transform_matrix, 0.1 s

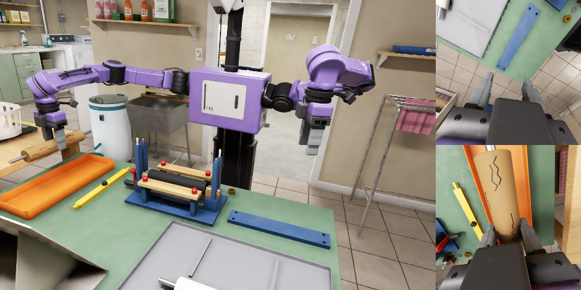R 590 -455 174, 0 0 -100, 0 -100 0, 44. L 486 380 312, 0 0 -100, -93 -38 0, 56. Base. Camera 1192 385 586, -86 -32 -40, -37 93 6
right matrix: 1.000 0.004 -0.002 0.590 0.004 -1.000 0.000 -0.455 -0.002 0.000 -1.000 0.174; gripper: 0.044
left matrix: 0.378 -0.926 0.000 0.486 -0.926 -0.378 0.002 0.380 -0.002 -0.001 -1.000 0.312; gripper: 0.056
base: 0.000 0.000 0.000

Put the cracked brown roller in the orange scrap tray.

right matrix: 1.000 0.006 -0.001 0.590 0.006 -1.000 -0.001 -0.453 -0.001 0.001 -1.000 0.177; gripper: 0.035
left matrix: 0.378 -0.926 0.000 0.485 -0.926 -0.378 0.002 0.381 -0.001 -0.001 -1.000 0.312
